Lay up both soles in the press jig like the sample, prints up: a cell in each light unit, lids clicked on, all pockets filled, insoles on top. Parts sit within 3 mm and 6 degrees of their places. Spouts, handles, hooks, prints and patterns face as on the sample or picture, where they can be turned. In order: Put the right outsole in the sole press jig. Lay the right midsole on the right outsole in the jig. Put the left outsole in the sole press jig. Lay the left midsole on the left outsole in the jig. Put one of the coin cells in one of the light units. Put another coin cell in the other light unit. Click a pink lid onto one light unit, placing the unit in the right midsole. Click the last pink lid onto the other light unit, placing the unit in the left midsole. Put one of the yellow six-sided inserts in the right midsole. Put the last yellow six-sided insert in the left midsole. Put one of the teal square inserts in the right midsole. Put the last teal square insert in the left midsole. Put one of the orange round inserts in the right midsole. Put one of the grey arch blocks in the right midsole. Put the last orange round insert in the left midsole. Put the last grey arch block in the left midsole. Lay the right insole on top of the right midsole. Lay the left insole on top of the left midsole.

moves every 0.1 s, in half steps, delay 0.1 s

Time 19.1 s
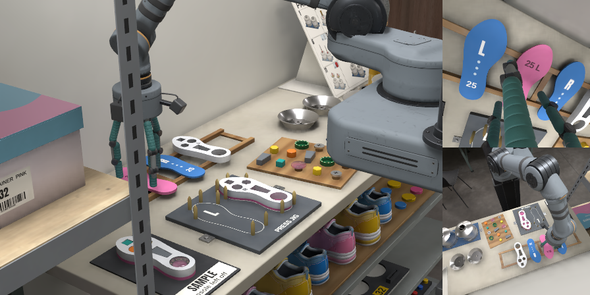C524 R454676606500600500452500588087e494559596

R499518498500500500477
R500510500
hold
hold
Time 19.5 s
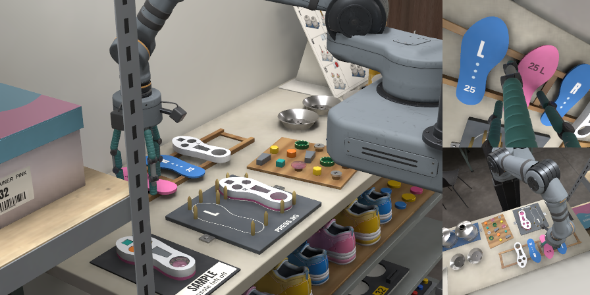C524 R454679605500600500452500588080e493562596

R500500500
hold
hold
hold
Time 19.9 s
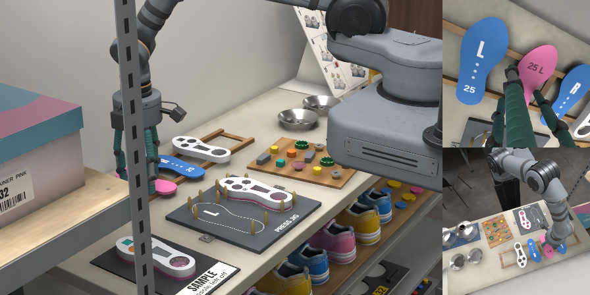C524 R454679606500600500452500588068e493562596

hold
R500486500500500500507
R503468497
R516448486
R534438470
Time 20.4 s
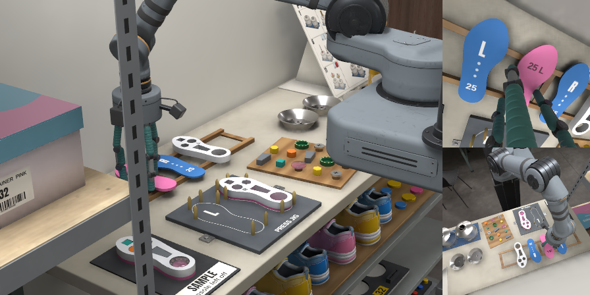C524 R454676605500600500452500588068e494560595

R556454449
R573478435501500498506
R579494429
R579498429499500498500
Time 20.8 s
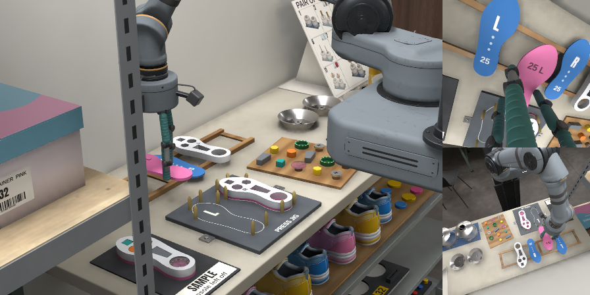C524 R465667596499600501452499588068e501546590

R579500429
R579500429e531480459
R581500428
R578500431
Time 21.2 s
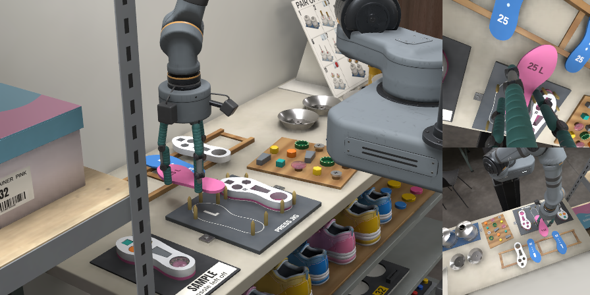C524 R481667580500600501452499588068e508539580

R568506438
R554514451
R531520471
R511520491
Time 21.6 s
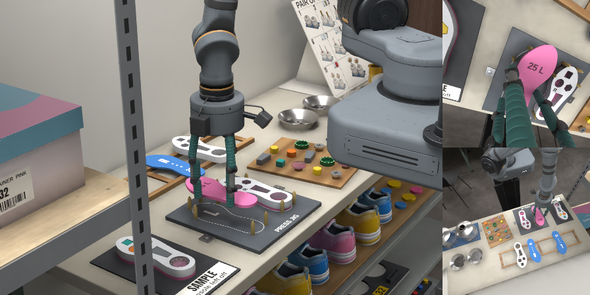C524 R496668567500600500452500588068e513537570

R500514500
hold
hold
hold
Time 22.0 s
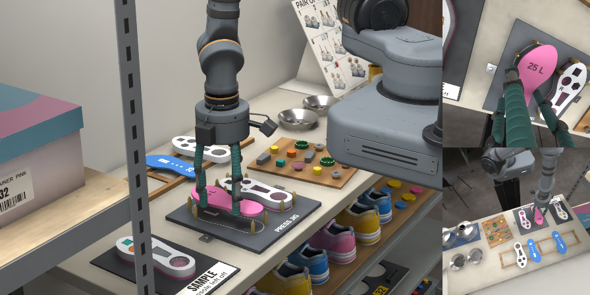C524 R498671566501600500452500588068e511539569

hold
R501506498
R502514494
R499522496e493520496
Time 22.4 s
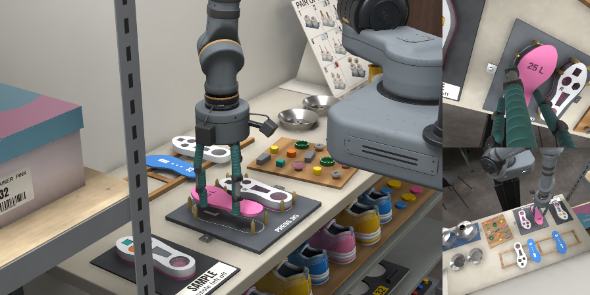C524 R498671566500600500452500588068e511540569

R501526498
R500528500
R500526500
R500520500
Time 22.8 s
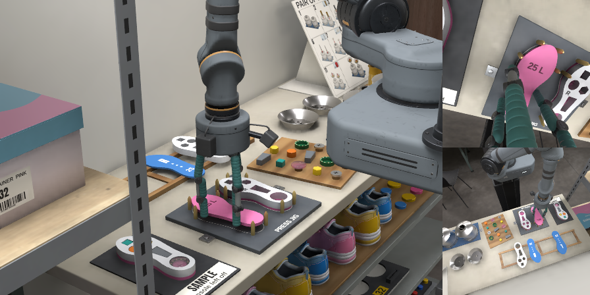C524 R498677565501600500452500588068e509545568

R500512500500500500511
hold
hold
R500500500
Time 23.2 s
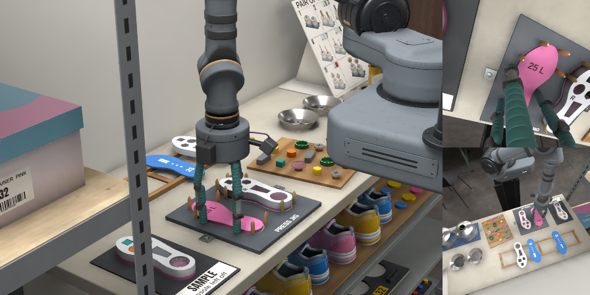C524 R498680565501600500452500588075e507548567

hold
hold
R500486500
R499470504500500500508
R497454524e546466534
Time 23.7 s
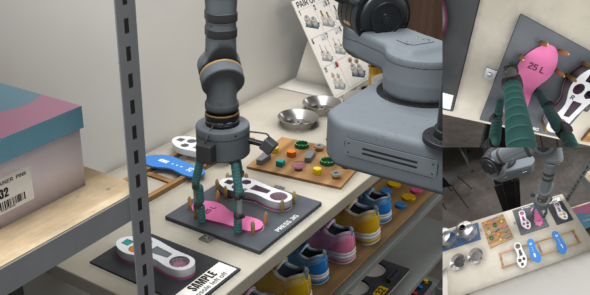C524 R498679565501600500452500588079e508547568

R492448550500500500500
R488462578
R482484593
R478498600
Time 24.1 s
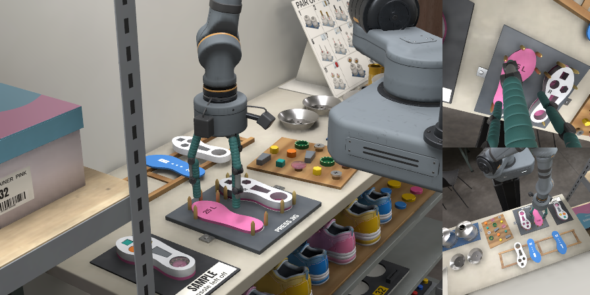C524 R496669575500600500452500588087e516540577

R481500603
R483500603
R483500601
R482502601
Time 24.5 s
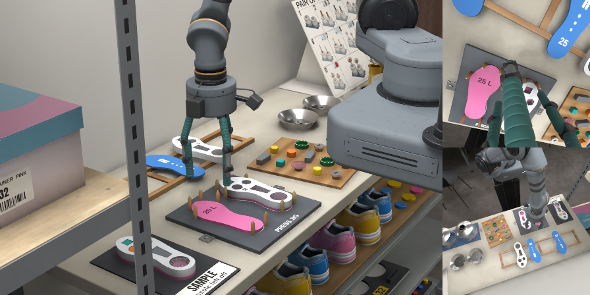C524 R492669597500600499452501588087e516541593

R480500600
R482500601
R482500601
R482500601
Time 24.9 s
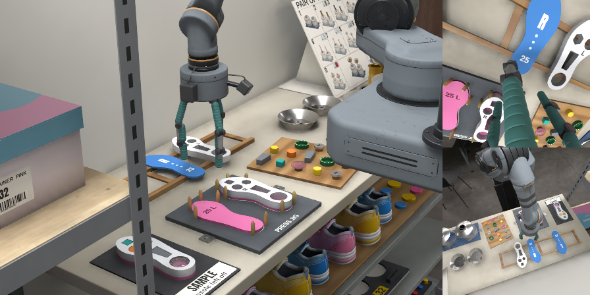C524 R488669619501600499452501588087e517545607

R480502598
R483506587
R487510569
R491516539
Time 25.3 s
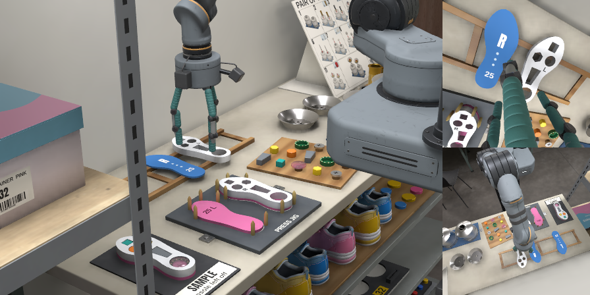C524 R484669639501600499452501588087e518552619

R496520513
hold
R500504500
hold
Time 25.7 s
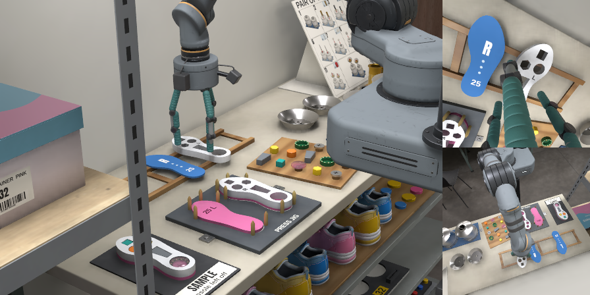C524 R483673644501600500452500588087e517556622

hold
R499512498
R499526496
R499526498
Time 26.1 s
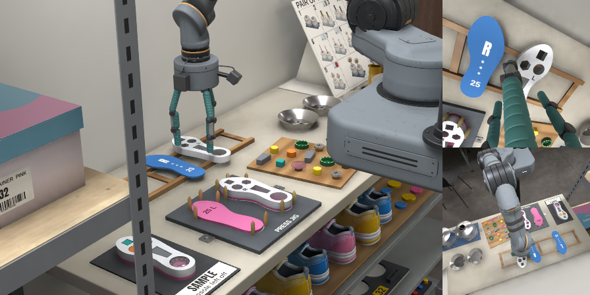C524 R483674644500600500452500588087e517556622

R500518500500500500478
R500510500
R500506500
hold
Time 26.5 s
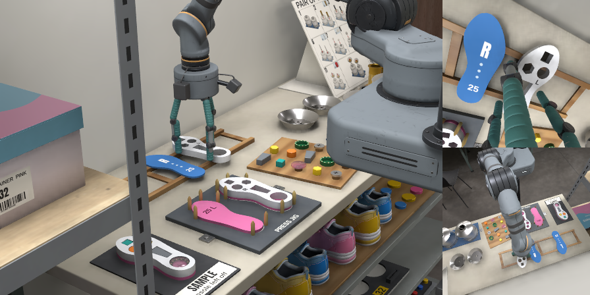C524 R483678644501600500452500588081e515559622

hold
hold
hold
R500500500500500500495
hold
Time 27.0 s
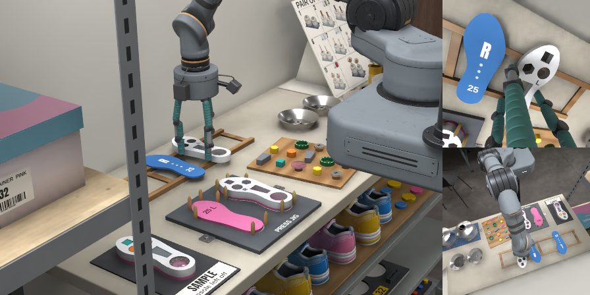C524 R483678644501600500452500588069e515560622

hold
R500486500
R501468496
R504448478
R508438457
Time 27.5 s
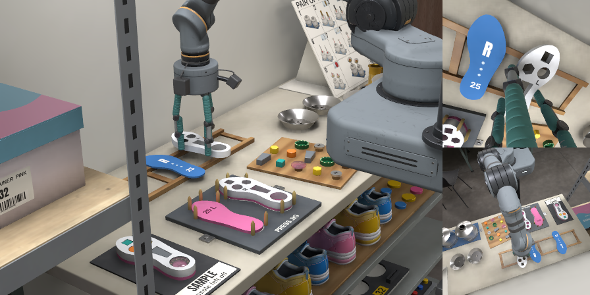C524 R483674643500600500452500588069e516557622

R514454429
R518478407
R518494399498500499500e507470446
R519498397
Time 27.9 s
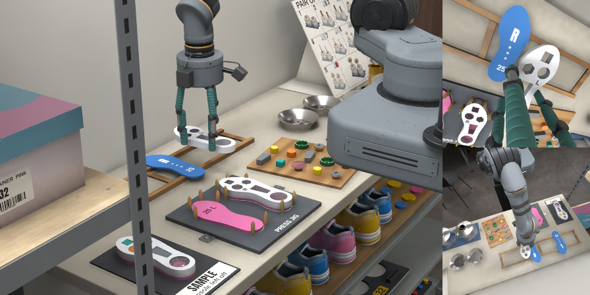C524 R486666627500600501452499588069e519545613

R521500398
R521500398
R519500397
R519500397
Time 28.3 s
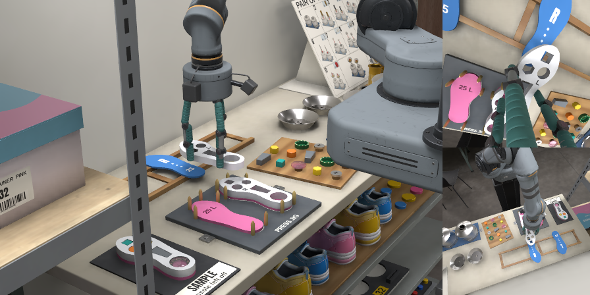C524 R490666605500600500452500588069e519540600

R519500397
R519500397
R519500397
R520500402
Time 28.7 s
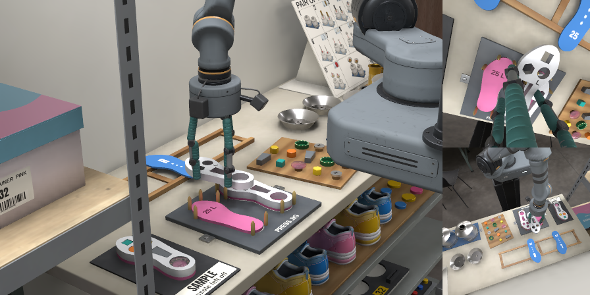C524 R494666583500600500452500588069e518537585

R517506413
R513514431
R507520460
R502520486
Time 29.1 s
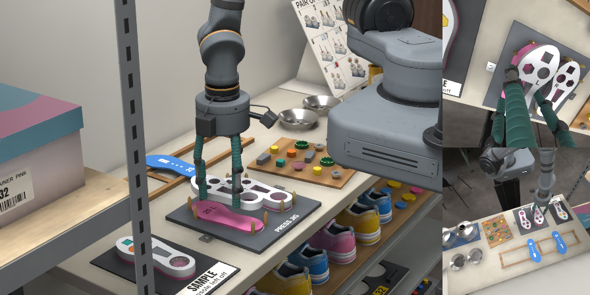C524 R498668565500600500452500588069e516537571

R500512500500498500500
hold
R500500500
hold
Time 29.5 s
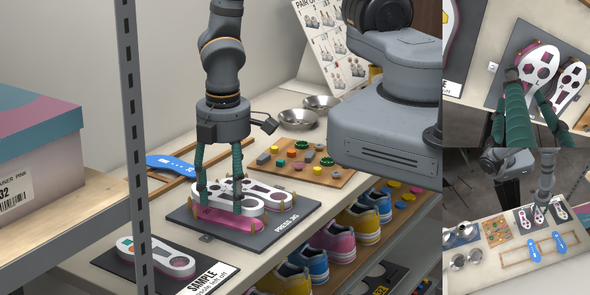C524 R498670565500600500451500587069e515539569

hold
R499510502
R500520500500502500500
R500528500
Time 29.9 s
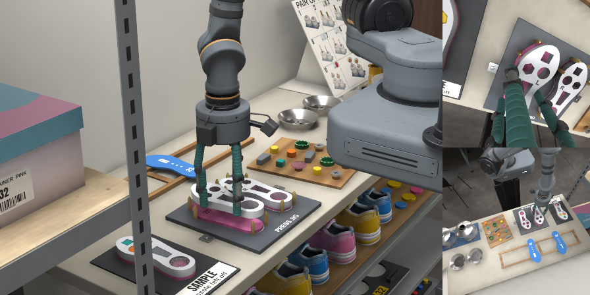C524 R498671565500600500451500587069e514540569

R500530500
R500524500e496522501
R500514500500500500510
R502506501
